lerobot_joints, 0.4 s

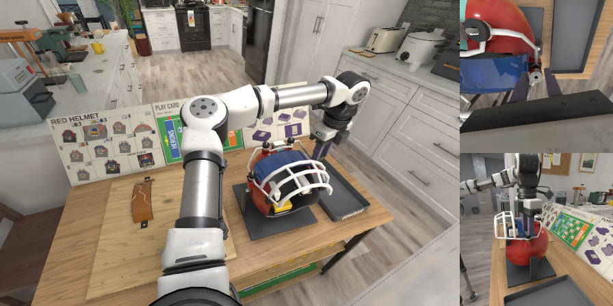R joints 16 105 90 85 76 92 -107, 529 -491 276, 0 0 -100, 10 -100 0, 31. Torso joints 688. Base. Head -25 43. Camera 245 -36 705, 66 -31 -68, -43 -90 0
{"j1.pos": 16.4, "j2.pos": 104.6, "j3.pos": 89.6, "j4.pos": 84.6, "j5.pos": 75.7, "j6.pos": 91.9, "j7.pos": -106.9, "grip.pos": 28, "t1.pos": 687.8, "forward.pos": 0.0, "left.pos": 0.0, "turn_left.pos": 0.0, "pan.pos": -25.4, "tilt.pos": 43.0}

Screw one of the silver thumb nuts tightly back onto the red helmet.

{"j1.pos": 16.5, "j2.pos": 107.7, "j3.pos": 93.0, "j4.pos": 84.3, "j5.pos": 72.0, "j6.pos": 89.2, "j7.pos": -159.8, "grip.pos": 0, "t1.pos": 687.1, "forward.pos": -0.1, "left.pos": -0.1, "turn_left.pos": 0.0, "pan.pos": -25.5, "tilt.pos": 43.0}
